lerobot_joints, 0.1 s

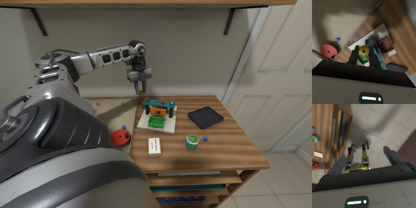R joints 138 45 -107 107 -53 98 -120, 361 -181 365, 0 0 -100, 0 -100 0, 110. L joints 119 91 -115 88 -90 94 82, 352 552 168, 0 0 -100, 100 -9 0, 29. Torso joints 446. Base. Head 53 37. Camera 92 70 494, 48 64 -60, 80 -60 0
{"right_j1.pos": 138.2, "right_j2.pos": 44.7, "right_j3.pos": -107.2, "right_j4.pos": 107.3, "right_j5.pos": -53.0, "right_j6.pos": 97.6, "right_j7.pos": -120.1, "right_grip.pos": 100, "left_j1.pos": 118.8, "left_j2.pos": 90.9, "left_j3.pos": -115.1, "left_j4.pos": 88.2, "left_j5.pos": -90.4, "left_j6.pos": 93.6, "left_j7.pos": 82.1, "left_grip.pos": 26, "t1.pos": 446.3, "forward.pos": 0.0, "left.pos": 0.0, "turn_left.pos": 0.0, "pan.pos": 53.3, "tilt.pos": 37.1}

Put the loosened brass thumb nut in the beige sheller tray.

{"right_j1.pos": 138.2, "right_j2.pos": 44.7, "right_j3.pos": -107.3, "right_j4.pos": 107.3, "right_j5.pos": -53.1, "right_j6.pos": 97.6, "right_j7.pos": -120.2, "right_grip.pos": 100, "left_j1.pos": 116.4, "left_j2.pos": 95.8, "left_j3.pos": -115.0, "left_j4.pos": 86.3, "left_j5.pos": -92.6, "left_j6.pos": 91.3, "left_j7.pos": 58.6, "left_grip.pos": 0, "t1.pos": 446.4, "forward.pos": 0.0, "left.pos": 0.0, "turn_left.pos": 0.0, "pan.pos": 53.2, "tilt.pos": 37.1}
